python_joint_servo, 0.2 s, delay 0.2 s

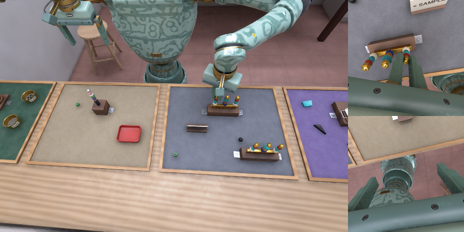R joints 128 46 -85 122 -104 125 -144, 373 -176 258, 0 0 -100, 0 -100 0, 110. L joints 112 55 -99 107 131 -108 61, 487 275 114, 0 0 -100, -42 -91 0, 12. Torso joints 265. Base. Camera 881 168 657, -49 -7 -87, -6 100 -5
right.servo_j([2.234, 0.806, -1.481, 2.130, -1.818, 2.179, -2.520])
right.gripper.move(0.110)
left.servo_j([1.959, 0.962, -1.729, 1.871, 2.284, -1.881, 1.062])
left.gripper.move(0.012)
torso.move(0.265)
base.move(0.000, 0.000, 0.000)

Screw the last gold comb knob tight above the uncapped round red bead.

left.servo_j([1.833, 0.964, -1.569, 1.868, 2.291, -1.996, 0.236])
left.gripper.move(0.000)
